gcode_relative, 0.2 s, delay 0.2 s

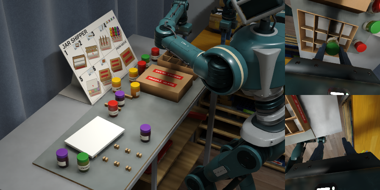R 383 -290 125, 0 0 -100, 26 -96 0, 60. L 506 -75 130, 0 -1 -100, 96 27 0, 41. Base. Camera -685 1322 1120, 59 -57 -58, -70 -72 0

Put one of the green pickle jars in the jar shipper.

T2 G91 G1 X0.2 Y-0.2 Z-18.5 A0.0 B0.0 C0.0 S36.1
